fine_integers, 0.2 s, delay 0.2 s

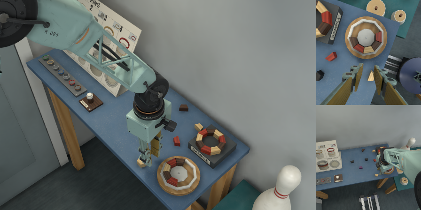R 713 -65 68, 1 -1 -100, -98 -20 -1, 34. Base. Camera 279 -567 1069, 45 49 -75, 74 -68 0
71273,-6467,6821,24289,-19906,212,3426,0,0,0

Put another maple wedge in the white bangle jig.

69088,-4311,6437,22133,-22265,16,3426,22,-3,-1
